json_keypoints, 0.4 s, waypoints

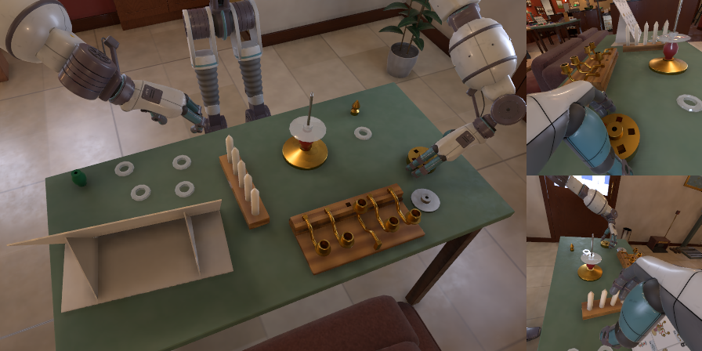R 534 -264 261, -28 17 -94, 49 87 1, 64, tips 22 16 153, 33 100 155, 9 100 154. L 685 429 25, -37 -19 -91, -44 90 0, 106, tips 21 5 153, 33 -121 155, 9 -121 154. Base. Camera 1267 -291 941, -58 20 -79, 32 95 0
{"right": {"points": [568.4, -284.6, 374.6, 513.7, -300.2, 261.0, 555.1, -227.5, 261.9], "thumb": [21.7, 15.8, 153.5], "index": [33.4, 99.7, 154.9], "middle": [8.9, 99.9, 154.4]}, "left": {"points": [729.9, 451.5, 134.4, 657.6, 485.5, 25.0, 713.3, 372.7, 25.5], "thumb": [21.4, 5.0, 153.2], "index": [33.3, -121.3, 154.9], "middle": [9.0, -121.1, 154.1]}, "base": [0.0, 0.0, 0.000]}

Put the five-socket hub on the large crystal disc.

{"right": {"points": [568.8, -284.4, 374.7, 514.2, -299.9, 261.0, 555.5, -227.4, 261.9], "thumb": [21.8, 15.9, 153.5], "index": [33.4, 99.6, 154.9]}, "left": {"points": [730.1, 450.6, 133.0, 660.8, 478.4, 24.0, 709.3, 379.5, 23.7], "thumb": [21.6, -4.4, 153.3], "index": [33.3, -114.7, 155.0], "middle": [9.3, -112.5, 154.8]}}
